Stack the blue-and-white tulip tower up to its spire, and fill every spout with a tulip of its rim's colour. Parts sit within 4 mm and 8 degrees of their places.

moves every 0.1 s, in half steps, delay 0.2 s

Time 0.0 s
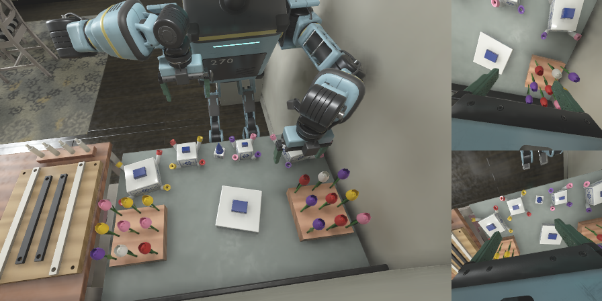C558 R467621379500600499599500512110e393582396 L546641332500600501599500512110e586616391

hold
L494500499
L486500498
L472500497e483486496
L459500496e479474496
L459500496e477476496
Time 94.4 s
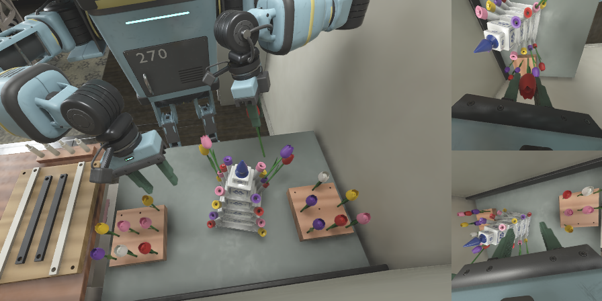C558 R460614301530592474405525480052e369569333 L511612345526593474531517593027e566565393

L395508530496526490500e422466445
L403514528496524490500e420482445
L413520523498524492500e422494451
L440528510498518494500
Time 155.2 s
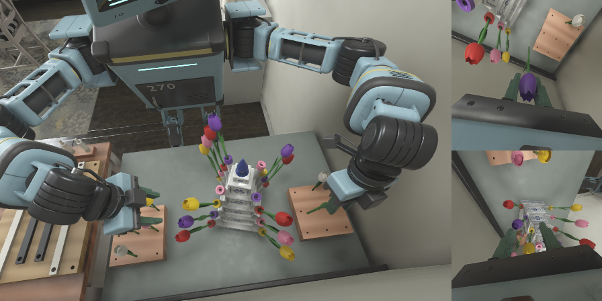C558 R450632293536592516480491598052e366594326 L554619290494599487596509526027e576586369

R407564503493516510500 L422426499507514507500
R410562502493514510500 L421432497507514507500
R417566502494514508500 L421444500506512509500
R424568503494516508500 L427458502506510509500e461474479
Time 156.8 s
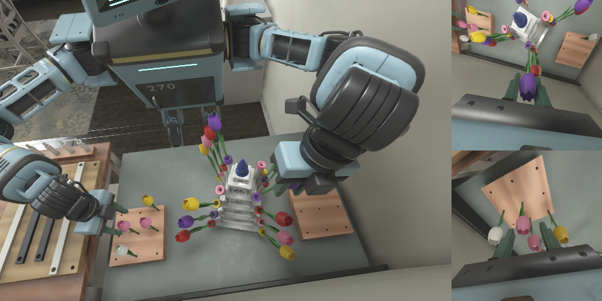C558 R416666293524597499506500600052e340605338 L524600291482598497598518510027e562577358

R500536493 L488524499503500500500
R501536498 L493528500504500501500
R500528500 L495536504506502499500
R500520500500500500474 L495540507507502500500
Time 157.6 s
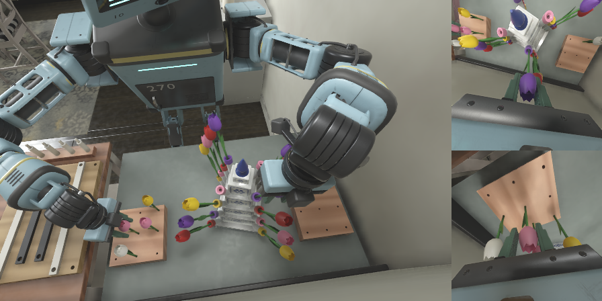C558 R416676291524597499505500600030e342610337 L521614292484599503598516510027e563583356

hold
hold
hold
R500488500 L500500500500500500525
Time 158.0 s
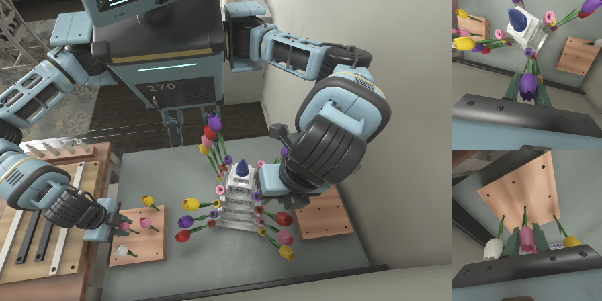C558 R416676291524597499506499600026e342609337 L520616293483598504598516510027e563584357

R500472500
R500450500
R500434500 L500498500
R501418498 L503488500
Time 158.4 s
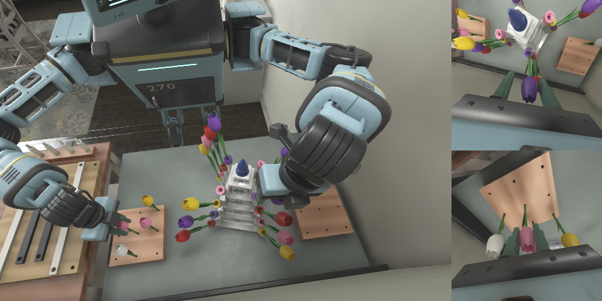C558 R416670291524597499505500600026e342607337 L520616293483598504598516510052e563584357

R503408500501498496500 L506476499
R506398499503496492500e495458504 L508456499
R510394500504496491500e499472502 L512440501e484462501
R519392501504494491500e511460495 L525434510e495454511
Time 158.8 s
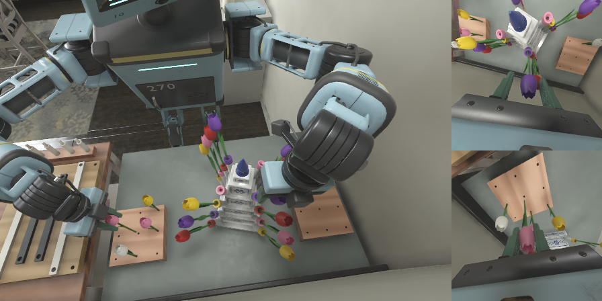C558 R417650291527596500504499600026e341600338 L522611292483598504598516510052e562582356

R526394501505494489500e519454491 L542442520e511454525
R536390501505494489500 L562458537500500500500e534466542
R545396503507494487500 L574476551e553480557
R554400504507492487500 L580488557e558488563
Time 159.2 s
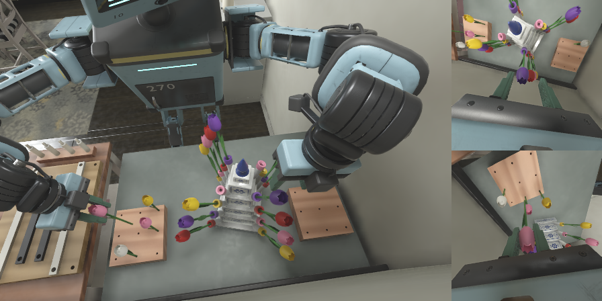C558 R422627291534594504500495600026e344591336 L530599296483599504598516510052e564573362

R559404503505492489500 L575490553e551496559
R568408502504494488500 L559492542
R575414502504496488500 L539496528
R579420503505494489500 L518500513
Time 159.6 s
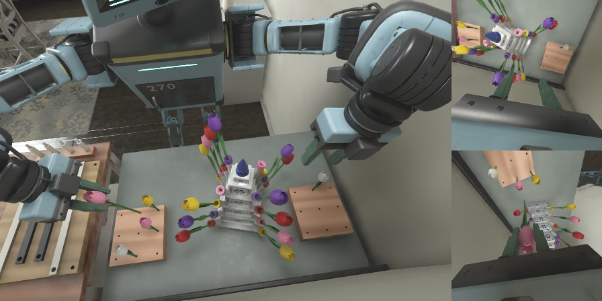C558 R435606292542590510494492599026e355583332 L545596307483598504598516510052e575572374

R583424505505494489500
R587428506504494488500
R590434505504494488500
R593458505505494486500
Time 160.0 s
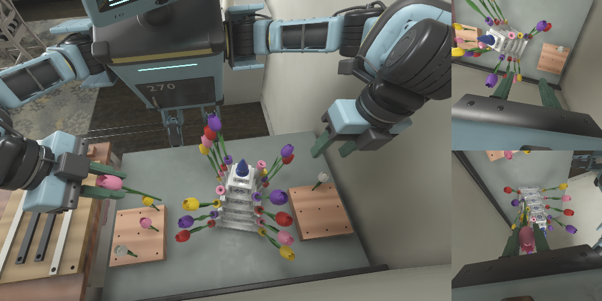C558 R452590294549586516488489599026e371576329 L547596309483599504598516510052e577572375

R591486506505494486500
R579522507504494488500
R563550508504494491500
R541562507503496492500
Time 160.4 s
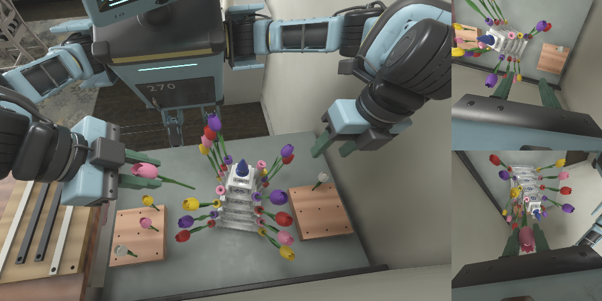C558 R471586295555581521482486597026e386575327 L547596309483599504598516510052e576572375

R527554507 L500500500
R514536505
R507518505
hold
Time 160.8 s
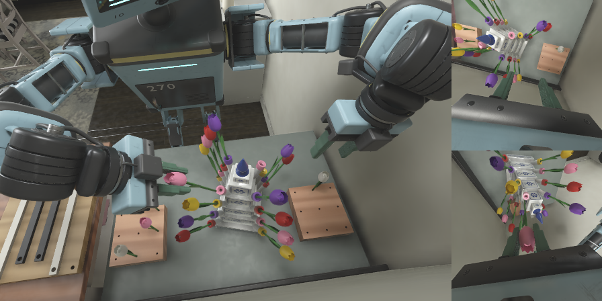C558 R478597296557578523480486597026e387582325 L547596309483599504598516510052e577572375

R500502500
hold
hold
R501504506
R501508508
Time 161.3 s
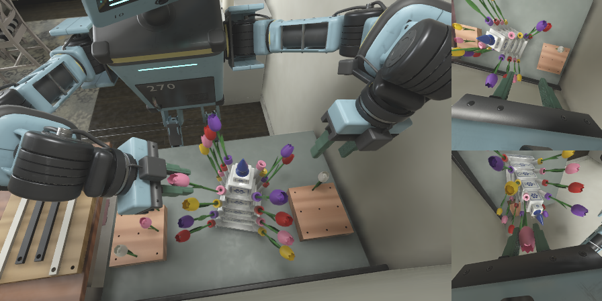C558 R478598297557578523480486597026e387582325 L547596309483599504598516510052e577572375

R503512512
R505516513499500502500
R511522513
R513526509499500504500
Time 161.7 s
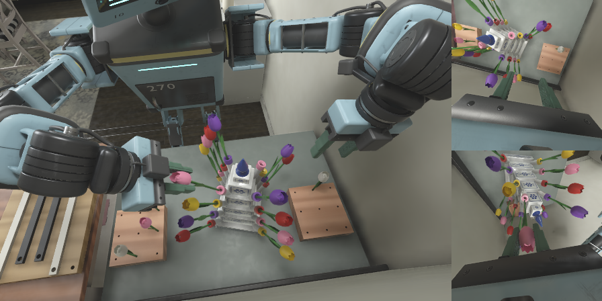C558 R479600299557579523480486597026e386583325 L547596309483599504598516510052e577572375

R516532509499500504500
R519536508499500504500
R520538507498498506500
R520536507498498506500
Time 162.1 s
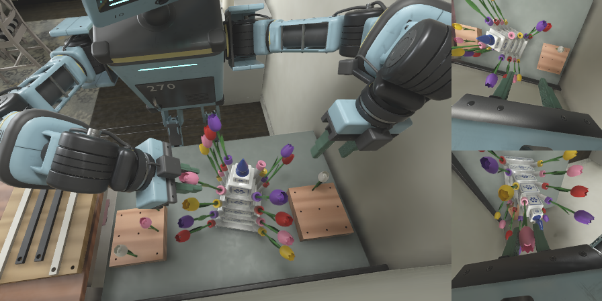C558 R482607301555581522481486597026e387585324 L547596309483599504598516510052e577572375

R514526505
R508516503
R502506501499500502500
hold
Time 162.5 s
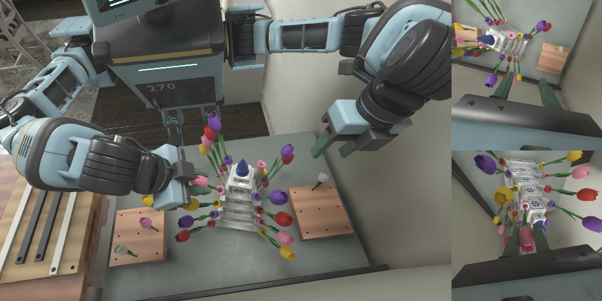C558 R485613302552582522480486597026e390587324 L547596309483599504598516510052e577572375

hold
hold
R503502500500500500526
hold
hold
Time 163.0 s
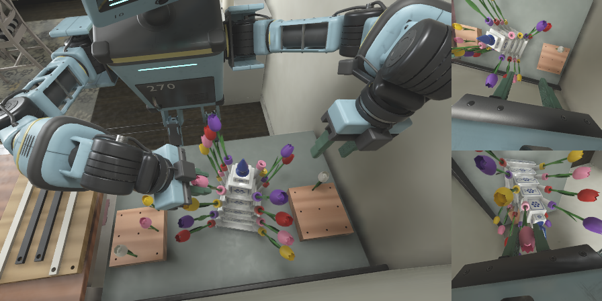C558 R485613302552583522480486597029e390587324 L547596309483599504598516510052e577572375

R500498500
hold
hold
hold
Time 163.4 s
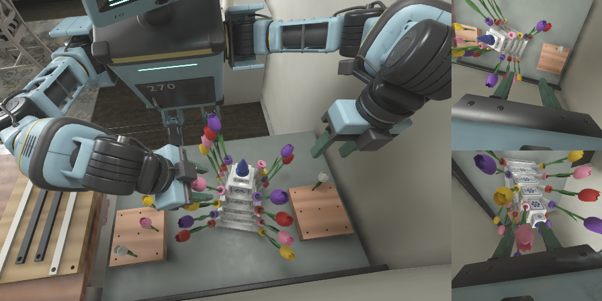C558 R486613302552583522480486597052e391587324 L547596309483599504598516510052e577572375

hold
R496494499
R491486496
R480470490
R468452487
R453442483
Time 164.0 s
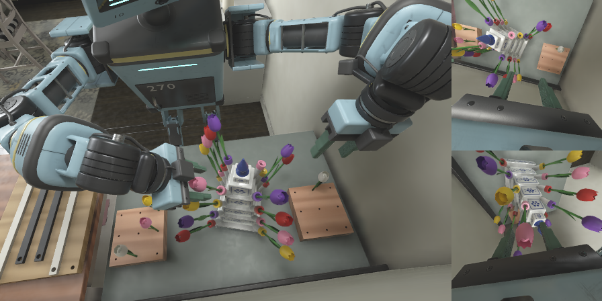C558 R483610301552583522480486597052e389585324 L547596309483599504598516510052e577572375

R437444482
R424454485
R416468494
R424482503
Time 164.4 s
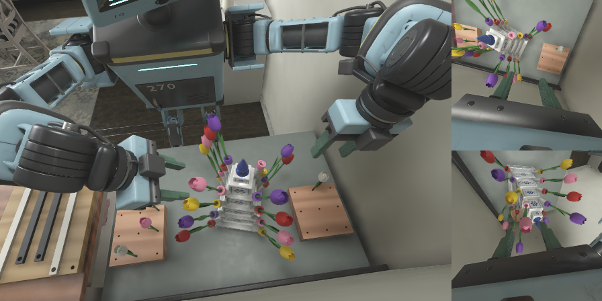C558 R471598298552583522480487597052e382581325 L547596309483599504598516510052e577572375

R447490509
R471496509
R491498506
R499500502
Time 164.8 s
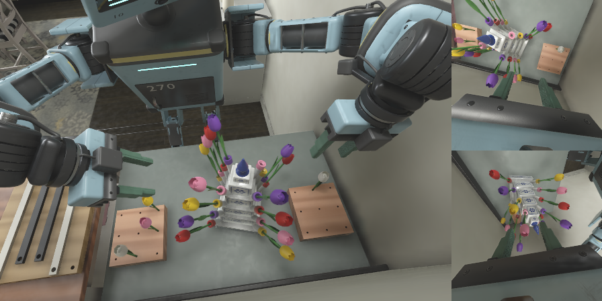C558 R458595299552583522480487597052e371580327 L547596309483599504598516510052e577572375

hold
hold
B496500500
B486500500
B472500500
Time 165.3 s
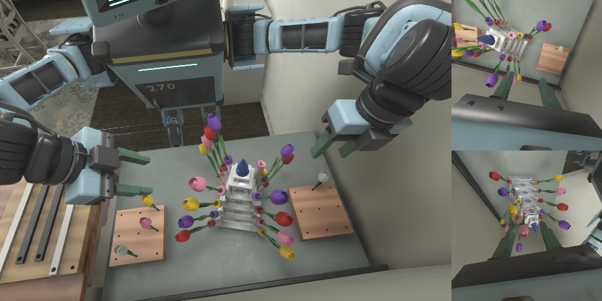C558 R458595299552583522480487597052e371580328 L547596309483599504598516510052e576572376

R500496510500500500500 B458500500
B447500501
B441500501
B441500500
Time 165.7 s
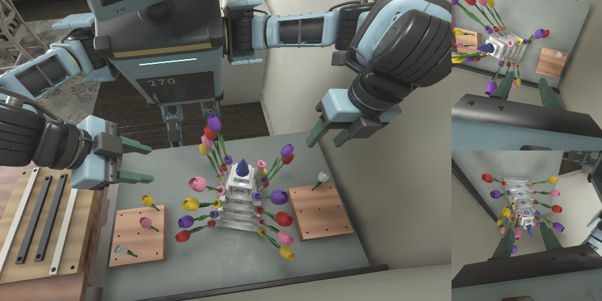C558 R457596312552583523480486597052e370580343 L546597322483598505598516510052e575572392

B445500500
B453500500
B465500500
B480500500
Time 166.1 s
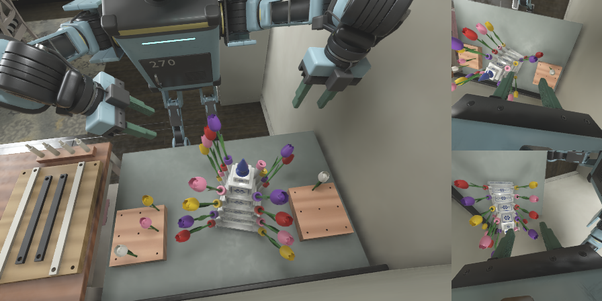C558 R454595337552583522480486597052e367580367 L543596347483599504598516510052e572572415

B493499501
B500496502
B501491504
B500485506
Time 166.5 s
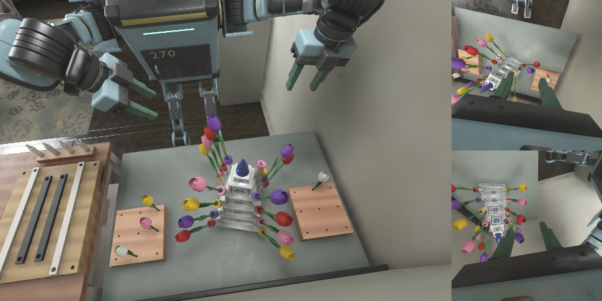C558 R453595345552583522480486597052e366580372 L542596355483599504598516510052e571572421

B499480508
B498475509
B497471511
B497468512
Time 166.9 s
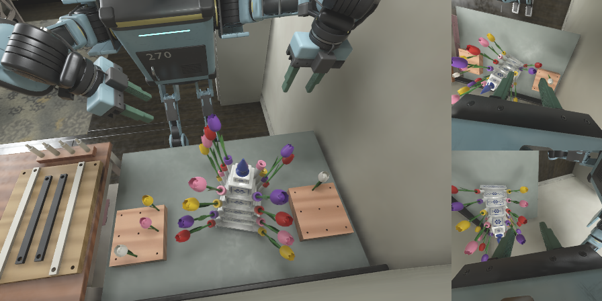C558 R449595344551583523478486597052e360580369 L538596356483598504598516512052e564572423

R497500500 B498466513
B498464514
B498464515
B498464515
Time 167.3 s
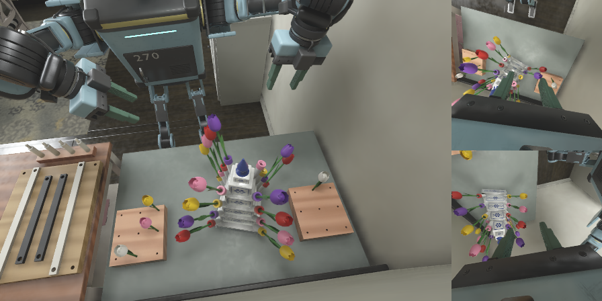C558 R439595343550583525475486596052e349580365 L528596359483599503597516516052e551572427

B498464514
B498465513
B498468512
B499471511
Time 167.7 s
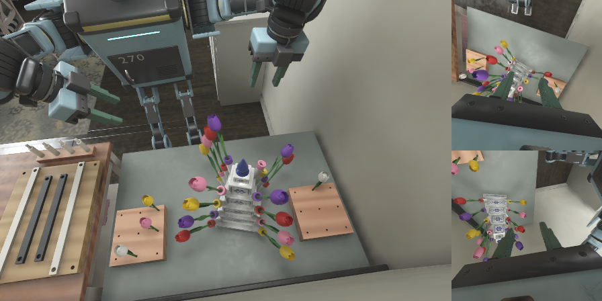C558 R429595342549583527470486595052e339581360 L517596361483599503597516520052e538572430

B499476510
B499480508
B499485506
B499490504
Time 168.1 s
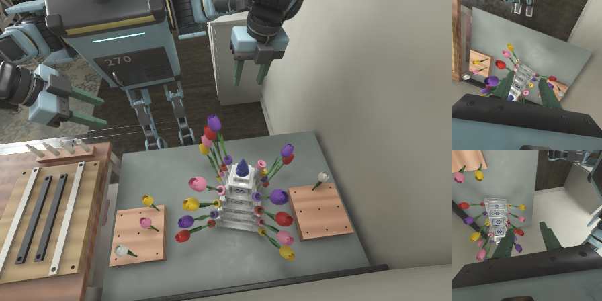C558 R421595340548583529467486594052e331581356 L508596362483599502596516523052e528572432

B499495502
hold
hold
hold
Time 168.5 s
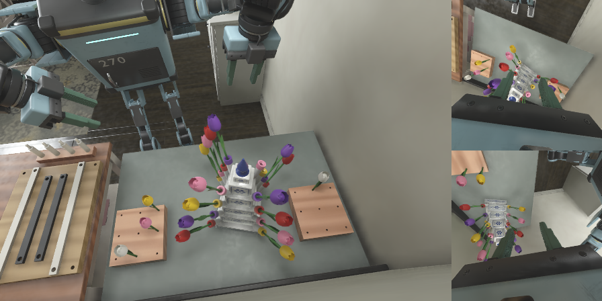C558 R419595340548583530466486593052e329581355 L506596363483599502596516524052e525572433

hold
hold
hold
hold
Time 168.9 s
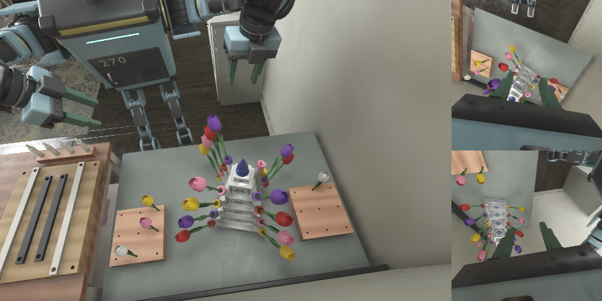C558 R419595340548583529467486593052e329581355 L506596363483599502596516524052e525572433

hold
R490500502 L493504487499504499500
R477500503 L482510472496508496500
R463500501 L466520448491516492500
R456500497 L453526430488522489500
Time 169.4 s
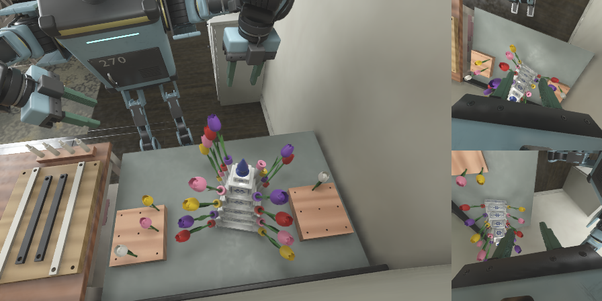C558 R417595341548583529467486593052e327581356 L505597360484599501597515521052e524572431

R462500491 L447530419487524488500
R474500489 L445534416486524486500
L443536418487526488500e452502443
R499500499 L440538421486526489500e452504446
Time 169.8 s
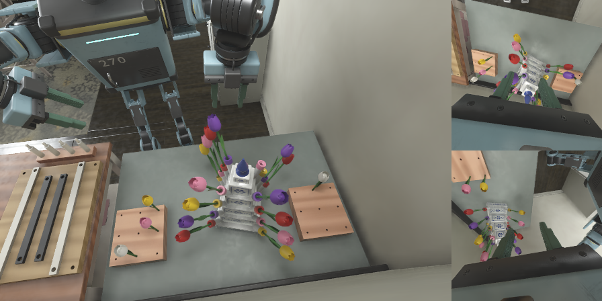C558 R410595339548583529467486593052e321582356 L494604344493600494600508503052e516573419

L439546422487524490500e451510447
L440558423488524489500
L443568423488522489500
L446578426490520490500
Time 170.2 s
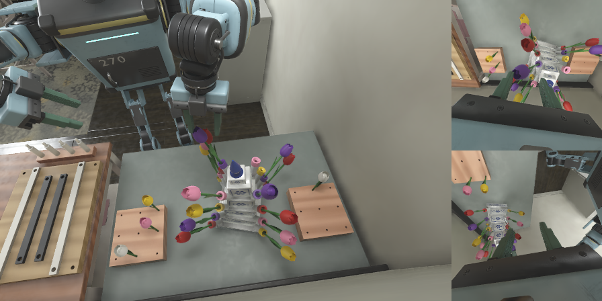C558 R409595340548583529467487593052e321582356 L478609329495599486598502482053e505574408

L448582433490518493500
L446580443490518493500
L437570459491518495500e458530468
L427566469493518499500e460524475
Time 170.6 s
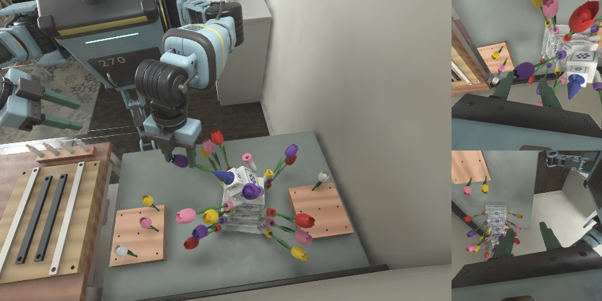C558 R409596339548583530467486593052e321582356 L464624316496598480595498467052e495582398

L426572476494516500500e463532475
L429578482497514500500e461542474
L428576489500514503500e461538480
L426572496500514503500
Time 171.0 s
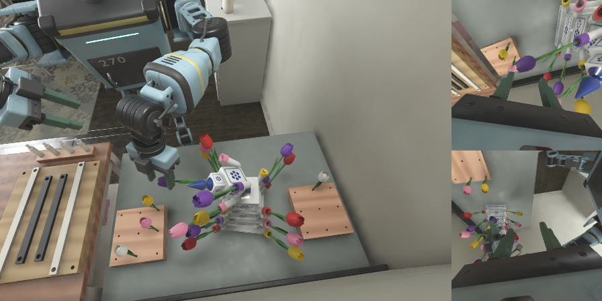C558 R409596339548583530467486593052e321582356 L448640311493597478590496456052e486589392

L431578500501514504500
L439582500501512504500
L456578499500508503500
L469574501500504503500
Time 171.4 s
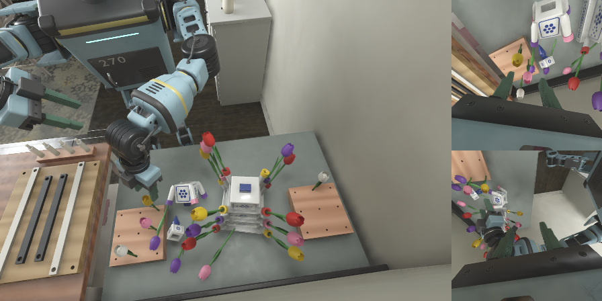C558 R409595339548583529467486593052e321582356 L433656310488597480585499447052e478598389

L483556500
L493536499500502500500
L499516499
hold
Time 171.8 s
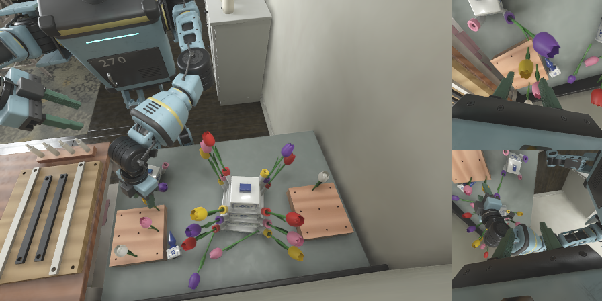C558 R409595339548583529467486593052e321582356 L429668310487597480584500445052e474605388

hold
hold
hold
hold
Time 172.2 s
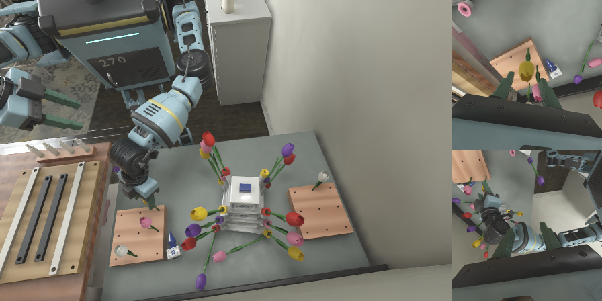C558 R409595339548583529467486593052e321582356 L429669310487597480584500445052e474606388

hold
hold
hold
hold
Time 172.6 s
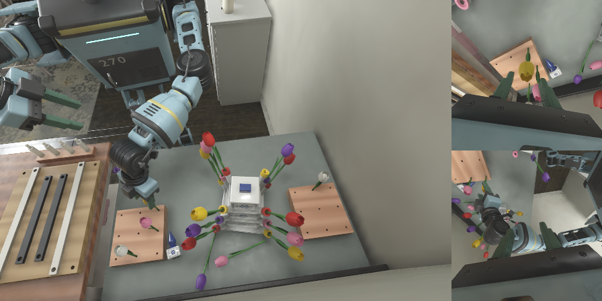C558 R409595339548583529467486593052e321582356 L429669310487597480584500445052e474606388

L500502500
L500508500
L500514500
L499524499
L499532499e494510500
